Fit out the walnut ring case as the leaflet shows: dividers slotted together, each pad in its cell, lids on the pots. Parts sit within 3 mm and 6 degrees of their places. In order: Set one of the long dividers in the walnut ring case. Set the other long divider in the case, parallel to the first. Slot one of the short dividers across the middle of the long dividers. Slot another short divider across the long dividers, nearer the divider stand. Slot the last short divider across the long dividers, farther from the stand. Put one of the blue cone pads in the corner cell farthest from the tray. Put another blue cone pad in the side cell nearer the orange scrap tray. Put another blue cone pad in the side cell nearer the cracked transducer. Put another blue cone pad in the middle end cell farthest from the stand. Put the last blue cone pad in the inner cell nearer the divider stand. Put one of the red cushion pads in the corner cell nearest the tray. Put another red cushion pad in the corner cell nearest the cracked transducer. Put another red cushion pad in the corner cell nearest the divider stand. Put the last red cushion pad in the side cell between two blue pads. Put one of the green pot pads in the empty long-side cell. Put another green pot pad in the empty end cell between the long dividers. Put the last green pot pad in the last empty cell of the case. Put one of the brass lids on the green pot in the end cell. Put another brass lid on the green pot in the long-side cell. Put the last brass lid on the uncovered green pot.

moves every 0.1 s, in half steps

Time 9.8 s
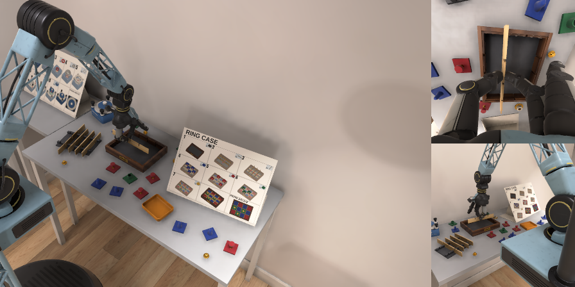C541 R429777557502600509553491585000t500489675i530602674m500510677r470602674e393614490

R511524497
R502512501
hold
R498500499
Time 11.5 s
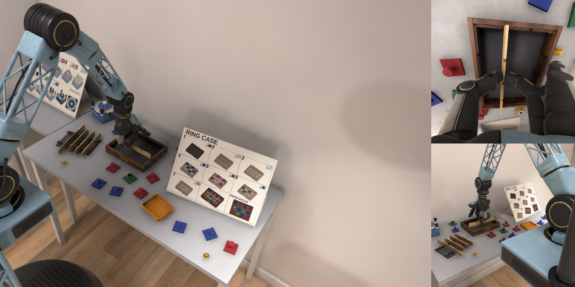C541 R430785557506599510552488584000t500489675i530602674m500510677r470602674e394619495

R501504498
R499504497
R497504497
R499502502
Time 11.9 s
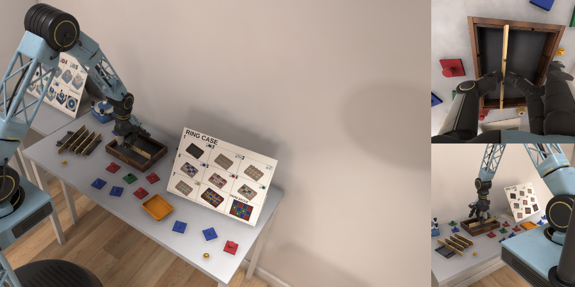C541 R430785557506599510552488584000t500489675i530602674m500510677r470602674e394619496

R503502505
R503502505
R500504500
R499502497
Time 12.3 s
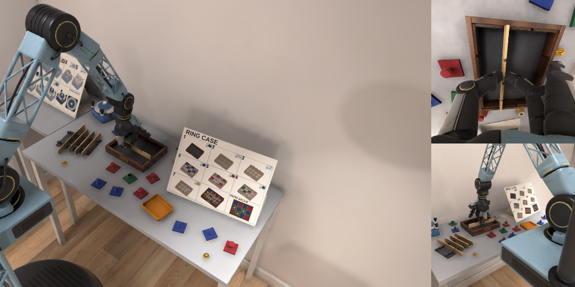C541 R430786557506599510552488584000t500489675i530602674m500510677r470602674e395620496

hold
hold
hold
R500506500
R500512500
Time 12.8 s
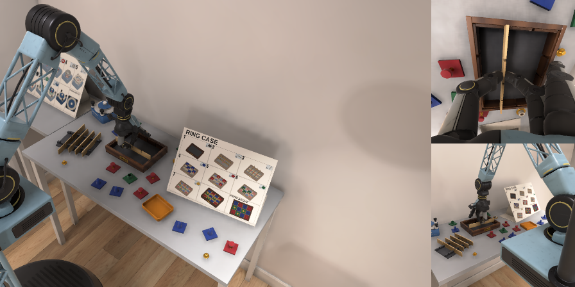C541 R430787557506599510552488584000t500489675i530602674m500510677r470602674e395620497

R500514500
R500512500
R500514500
R500518500
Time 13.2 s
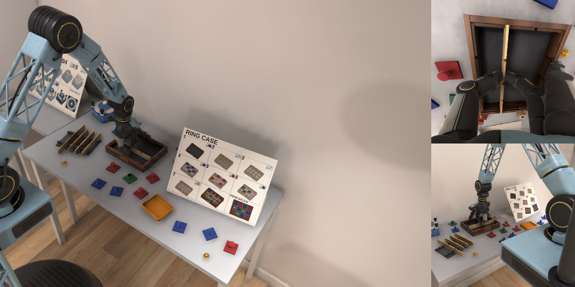C541 R430789557506599510552488584000t500489675i530602674m500510677r470602674e396622498

R500516500
R500510500
R500504500
hold
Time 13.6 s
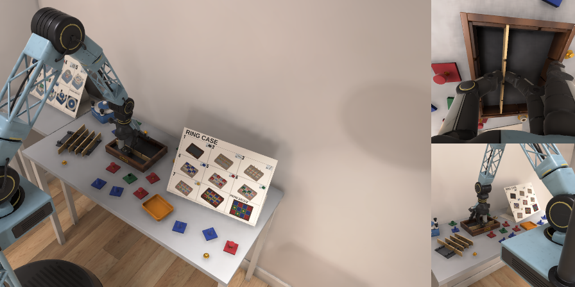C541 R430792557506599510552488584000t500489675i530602674m500510677r470602674e396623500

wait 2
R500498500t500508496i500503498m500486494r500503498
Rt500499500i500501500m500499500r500501500
R500498500m500501500
hold
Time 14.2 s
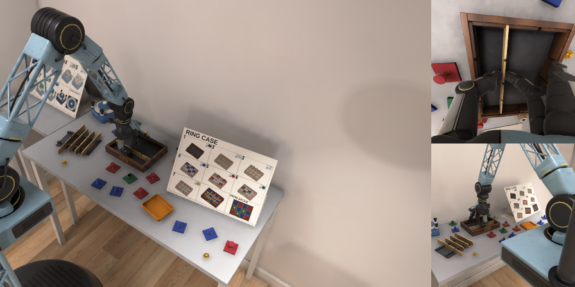C541 R430792557506599510552488584002t500487675i530601674m500512678r470601674e396623500

R500498500t500500499
Rt500499500m500501500
R500492500t500495500i500503498m500504500r500503498
R500486500t500495500
R500472500t500496500i500507496r500507496
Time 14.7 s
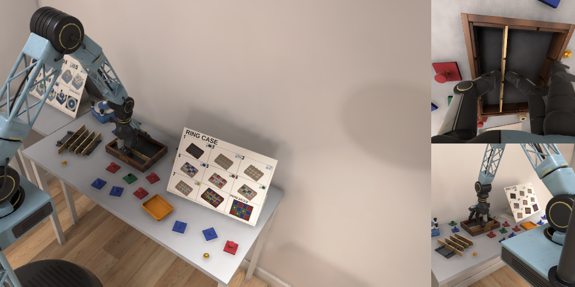C541 R430790557506599510552488584008t500484675i530604673m500515678r470604673e396622499

R501462498i500513491r500513491
R501458498i500513491r500513491
R500462500t500499501i500513490r500513490
R500476500i500509493r500509493
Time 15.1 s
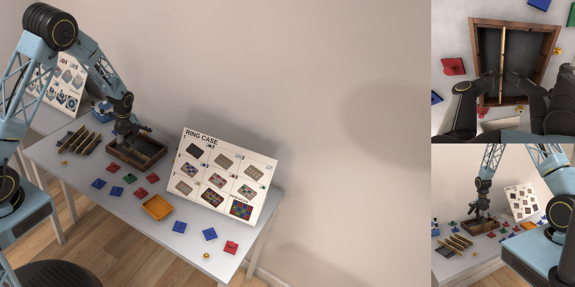C541 R430783557506599510552488584011t500482675i530618663m500516678r470618663e393618494

R500490500i500506494r500506494
Ri500504496r500504496
Ri500504496r500504496
hold
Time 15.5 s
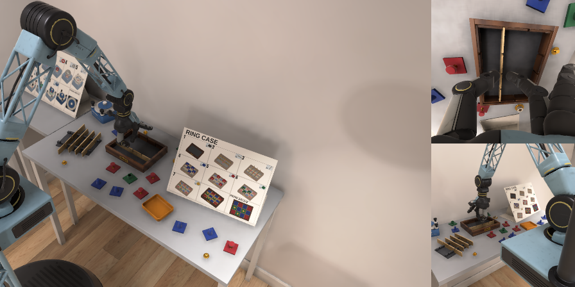C541 R430781557506599510552488584012t500481676i530620661m500516678r470620661e393617494

R496488501500498500500t500496500m500504500
R487468502500494500500t500493500m500507500
R467452505500482500500
R442450505498466499500
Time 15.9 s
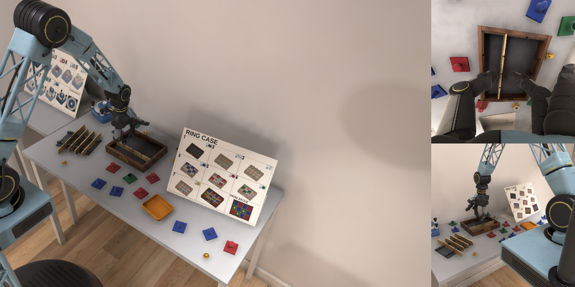C541 R426775558505599511545488588024t500476676i530621661m500522678r470621661e390614490

R422458509498452499500
R412470513497442501500
R410480512497438501500
R415488511497438501500
